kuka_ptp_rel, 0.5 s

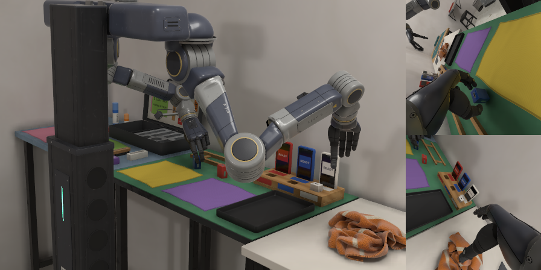R joints 94 53 -58 93 78 -92 -45, 388 -455 205, 0 0 -100, 86 50 0, 96, tips 15 -12 123, 21 106 124, 4 106 125, -13 107 122, -28 104 102. L joints 53 68 -107 74 115 -61 -113, 460 179 43, 23 -12 -97, 45 89 0, 46, tips 15 -16 124, 23 -77 126, 6 -77 126, -10 -40 66, -21 -40 59. Torso joints 635. Base. Camera -834 -1268 628, 65 72 -25, 74 -67 2

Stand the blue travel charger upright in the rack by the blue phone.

L: PTP_REL {A1 0.02, A2 -0.04, A3 -0.01, A4 -0.05, A5 -0.01, A6 -0.01, A7 -0.06}
L: GRIP(14.0)
L: SET_thumb({thumb_x 0.1, thumb_y -11.8, thumb_z 0.0})
L: SET_index({index_x 0.1, index_y 10.9, index_z -0.4})
L: SET_middle({middle_x 0.0, middle_y 10.9, middle_z -0.4})
